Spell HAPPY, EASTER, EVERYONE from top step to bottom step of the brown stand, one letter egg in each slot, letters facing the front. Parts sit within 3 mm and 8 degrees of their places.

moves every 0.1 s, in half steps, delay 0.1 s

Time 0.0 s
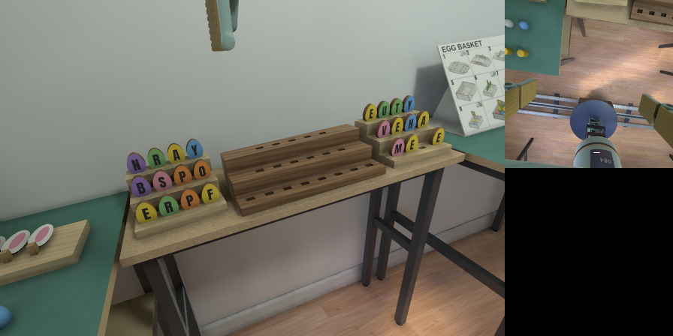C526 R470500299500600500595500532176e517339222

hold
B500496500
B500484500
B500469500
B500455500
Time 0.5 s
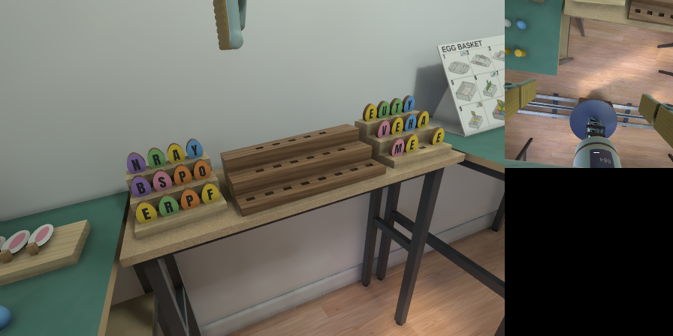C526 R471500299500600500595500531176e519339223

B500447500
B500444500
B500447500
B500456500
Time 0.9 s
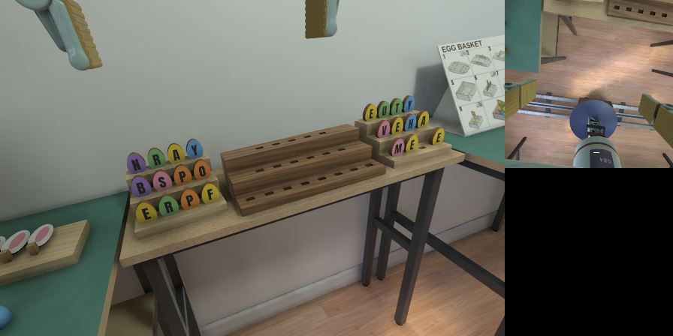C526 R491500306500600500595500531176e538339229

B500469500
B500484500
hold
hold
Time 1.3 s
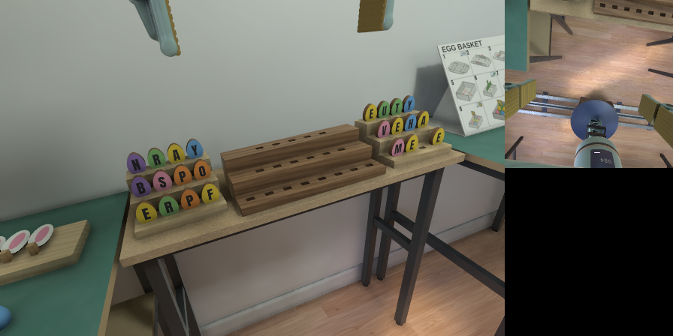C526 R505500310499600500595501531176e552339234

hold
hold
hold
R507504509502500501460
R514510520505502503460
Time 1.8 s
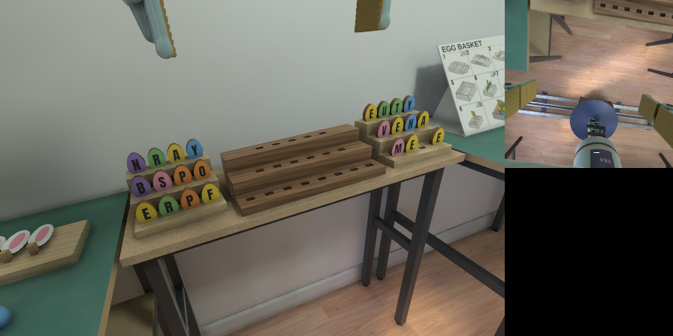C526 R504500310500600500595500531176e551339234

R526522539510504503460
R537532555511504504500
R550542572514504504460
R559546581516504505460
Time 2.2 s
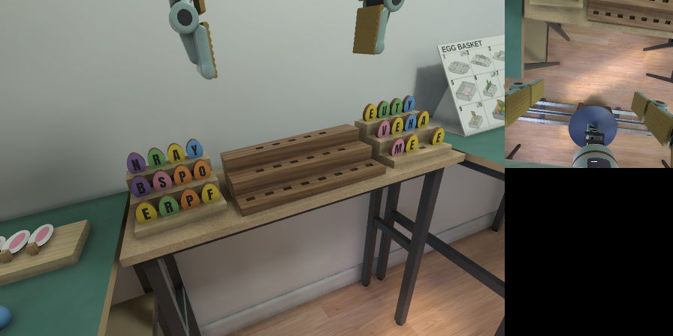C526 R508503316498600504595501530156e553340237

R561550585517504503460
R562550588517504503460
R561550585517504503460
R561548585519504504460
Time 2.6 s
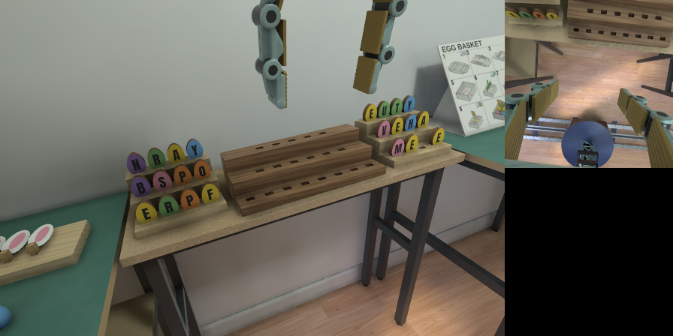C526 R521515334494599513596502527104e555344249

R559546581519504504460
R554542577517504503460
R545536564518506501460
R536528549518506501473
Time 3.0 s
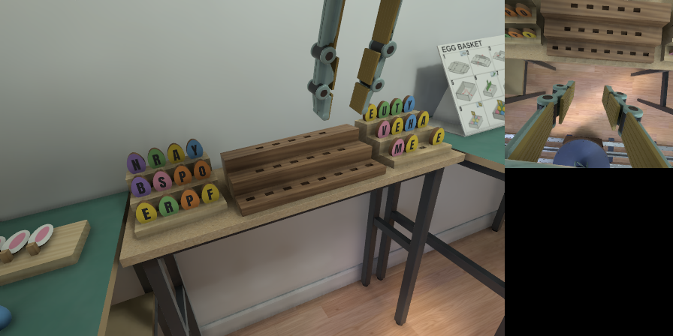C526 R532524351490597522597504525047e560349262

R524516530515504502500
R517510519511502502500
R507506509507502500500
hold
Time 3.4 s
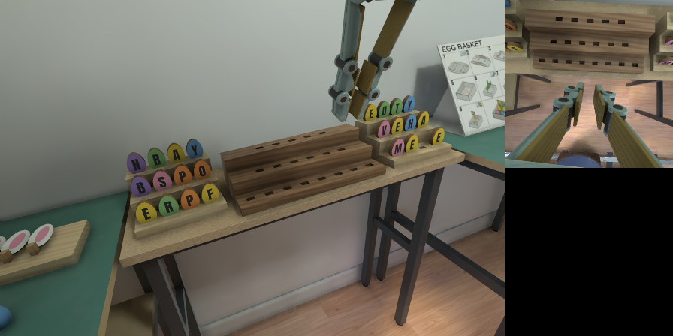C526 R538528359489595531597504523020e562352267

R500500500
hold
hold
R504500505499506502500
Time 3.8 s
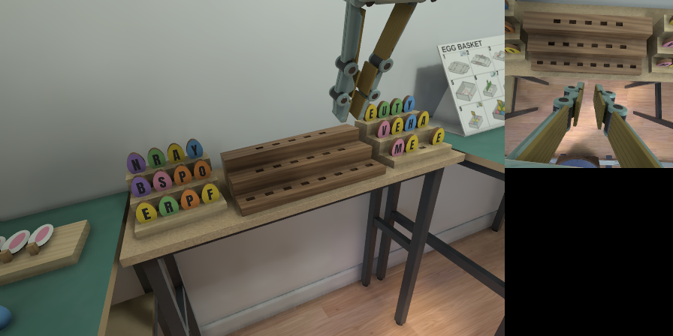C526 R538529360489594532597503523020e562352267

R513500513496516502500
R527500525493526503500
R538500539491534504500
R553500552491536504500
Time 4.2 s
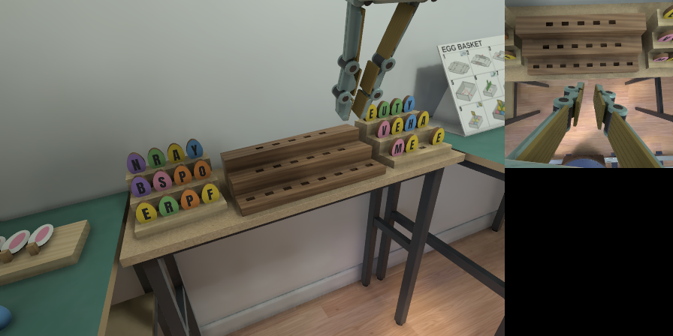C526 R540529362491595531599505513020e563353268

R564502564492538502500
R569502567492538502500
R570502570493538503500
R570500570493536503500
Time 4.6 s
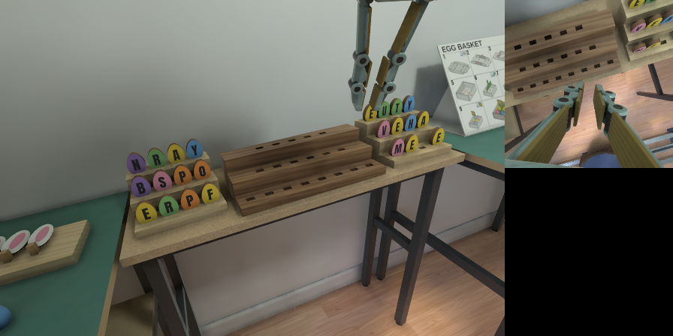C526 R552529374496597526599508486020e567357276

R570502570495536501500
R570504570493538500500
R568504569495538501500
R568504569495538501500
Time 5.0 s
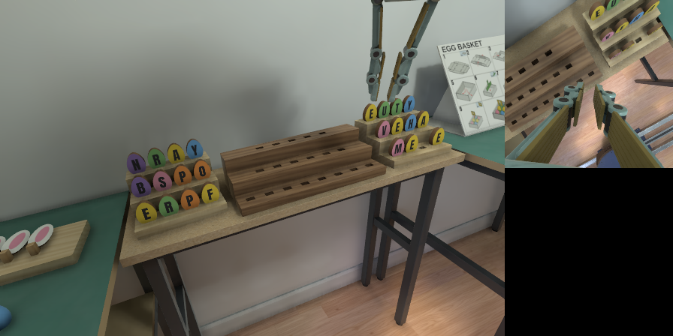C526 R567529388499598520591509460020e573364287

R568504569495536501500
R570508570495536501500
R570510570495538501500
R568510569495538501500
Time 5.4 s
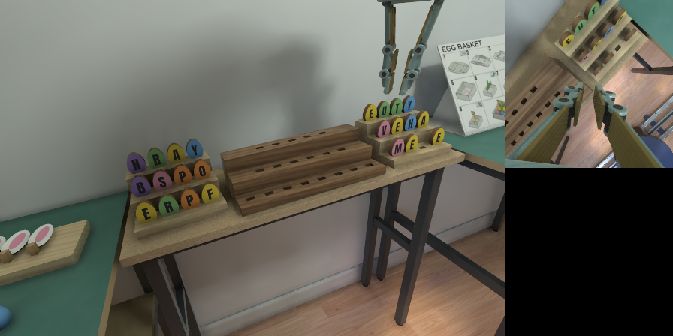C526 R581530402501599513577507437020e580373298

R568512569493536503500
R567516568493536503500
R565522567495536501500
R556526559495536501500
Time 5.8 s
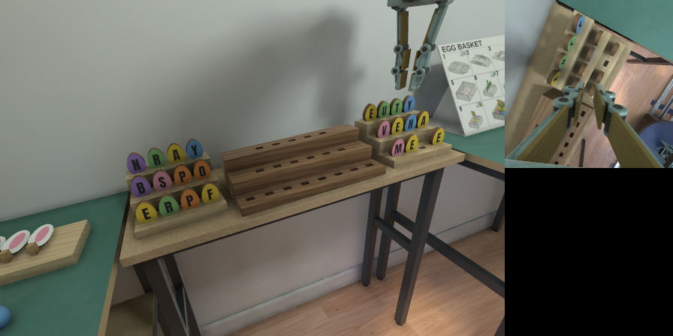C526 R595532416501600506557504418020e588387311

R547528549496536502500
R535530535497530501500
R522530522497522501500
R511524513
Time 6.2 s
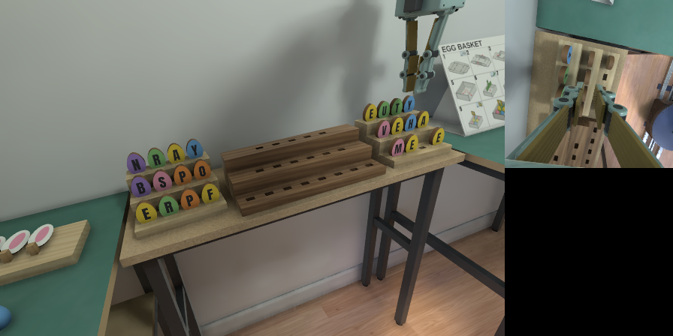C526 R605537427500600500535500406020e594401321

R506518506503504499500
hold
hold
hold
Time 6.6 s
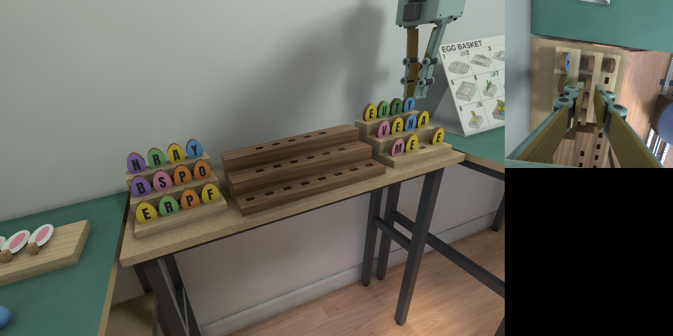C526 R607541428500600500530500405020e595405323

hold
hold
R497502501
hold
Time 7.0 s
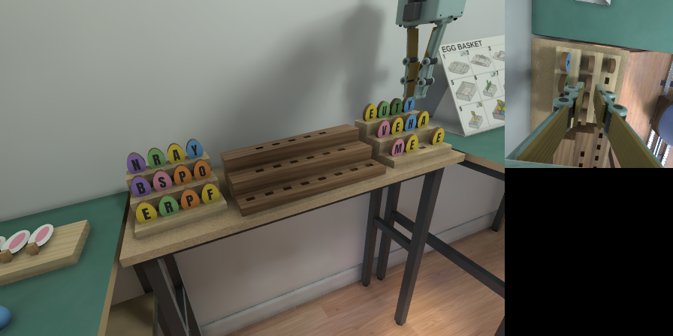C526 R607541428500600500531500405020e595404323

hold
hold
R500508500
R500520500
R501540498
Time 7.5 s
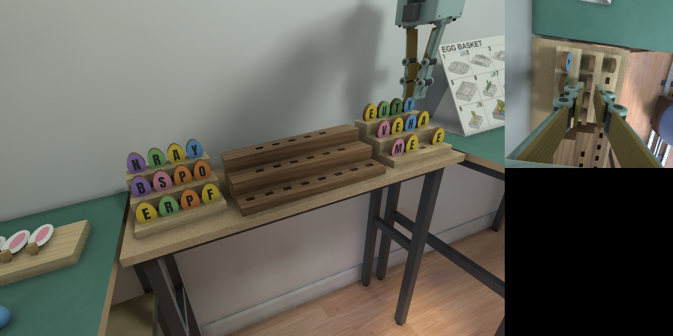C526 R606542429500600500531500405020e595405323

R501554498
R500558500
R499552502
R500538500
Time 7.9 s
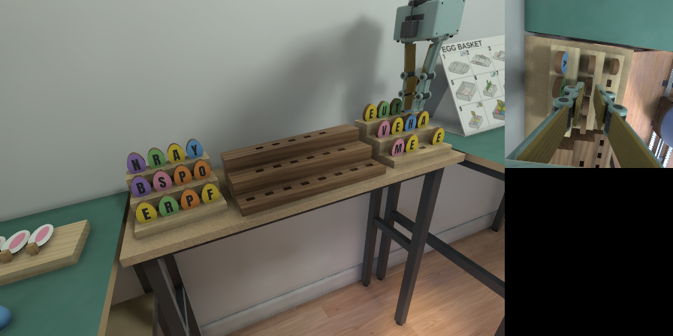C526 R606552428500600500531500405020e595409326

R500522500
R500508500
hold
hold
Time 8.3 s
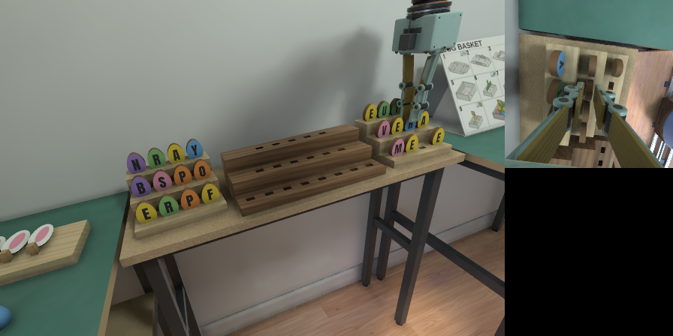C526 R606557428500600500531500405020e595412328

R500500500500498500480
hold
R500502500500500500500
hold
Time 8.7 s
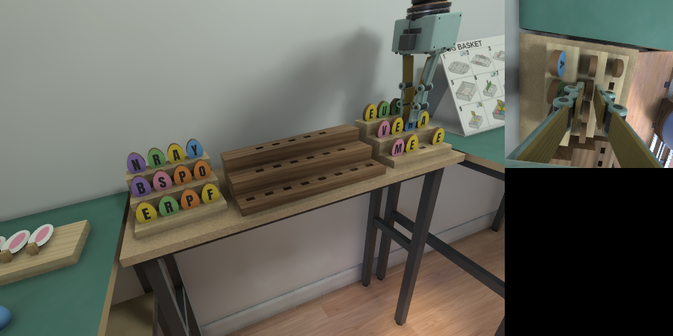C526 R606557429500600500531500405020e595412328

hold
hold
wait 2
R500490500
R500476500
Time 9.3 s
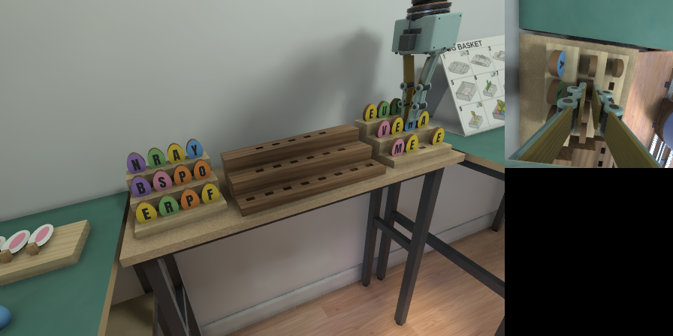C526 R606557428500600500531500405010e595412328

R501448498
R497430498
R484422495
R466430494
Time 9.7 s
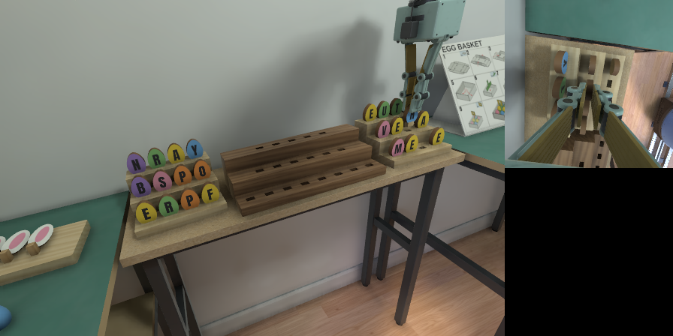C526 R606548428500600501531501405010e595407325

R440440487
R414450481
R395464477
R391476477
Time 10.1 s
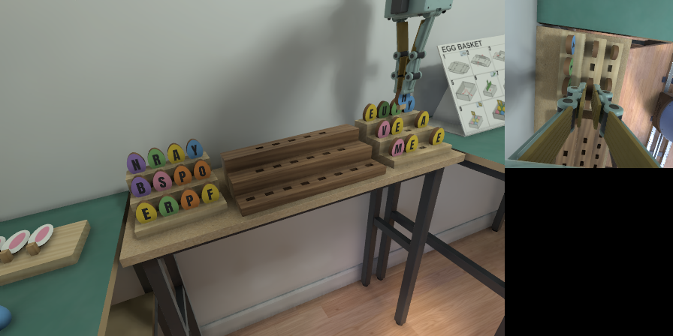C526 R595536426500600501531501405010e588398320

R391486477
R389492476
R389494476
R388496477
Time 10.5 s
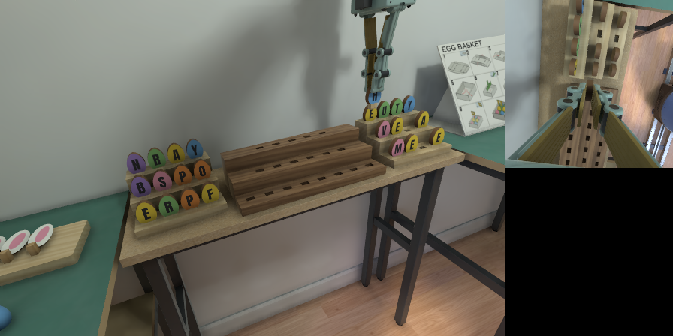C526 R572532421501600501531500405010e575393316

R389502476
R389504476
R389506476
R387508475
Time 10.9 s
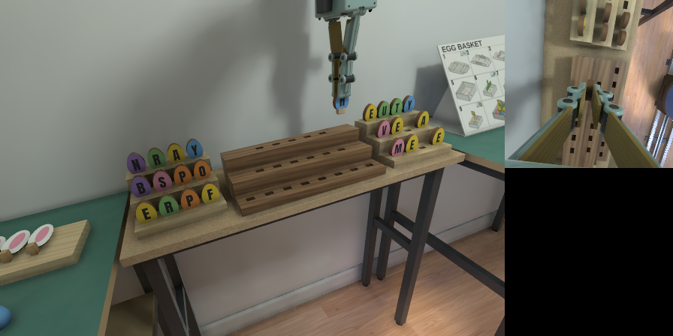C526 R549532416501600500531500405010e563390313

R387512475
R389512476
R391516477
R392520478
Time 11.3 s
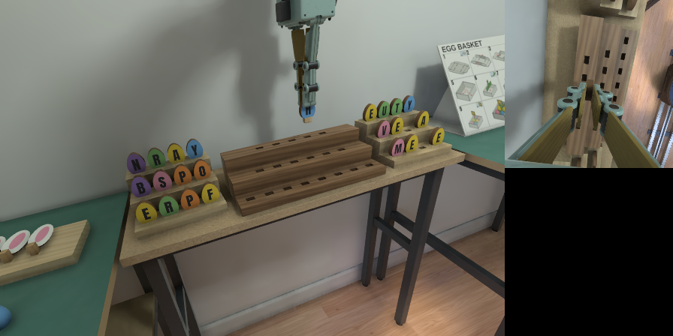C526 R526534410501600500531500405010e550391311

R397524478
R405524480
R424524483
R444522488
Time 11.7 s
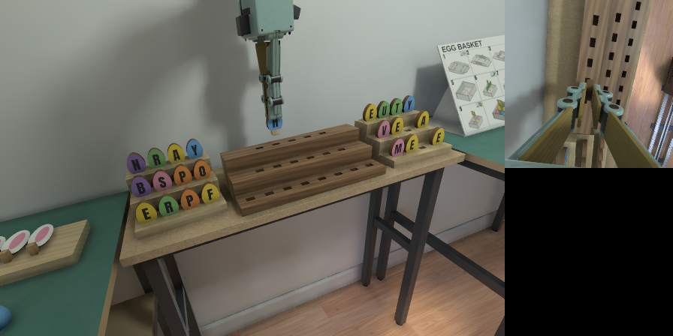C526 R505539406501600500531500405010e537394310

R467520492
R483518497
hold
hold
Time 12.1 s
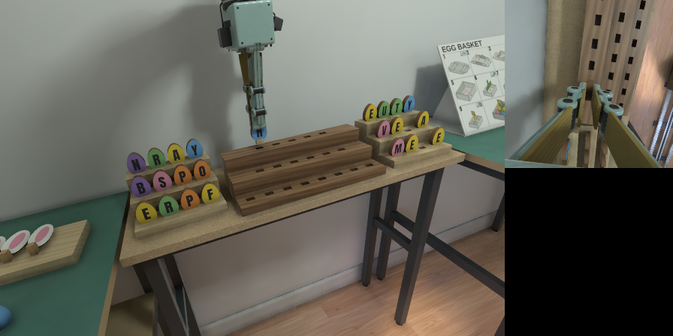C526 R497543404501600500531500405010e533397310

R500498500
hold
R500502500
R500504500
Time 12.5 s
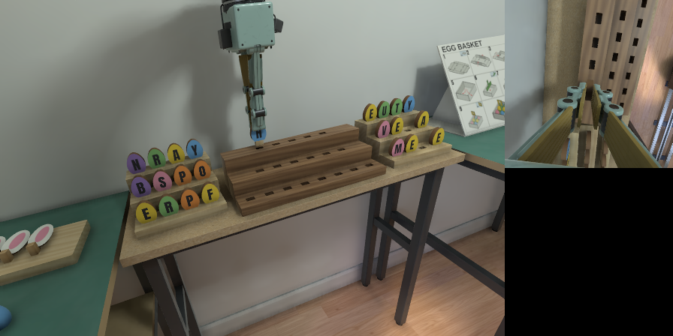C526 R496543404500600500531500405010e533397310

R498508499
R498512499
R500512500
R500512500
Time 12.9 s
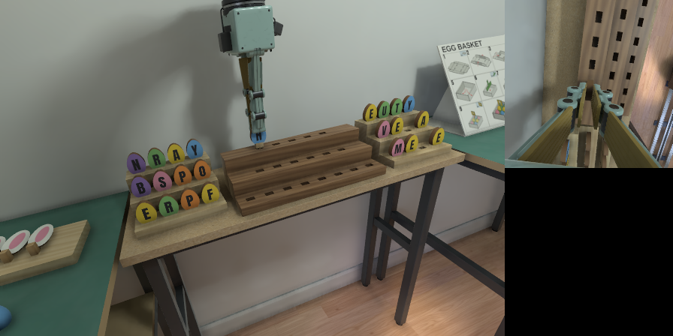C526 R496545404500600500531500405010e532398310

R500512500
R500512500
R500512500
R500508500
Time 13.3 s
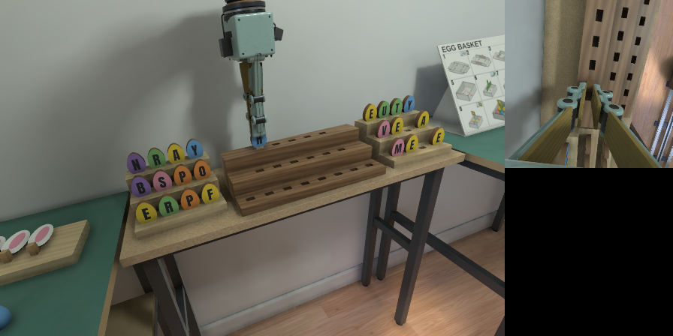C526 R496547404500600500531500405010e532399311

R500506500500500500510
hold
R500502500
hold
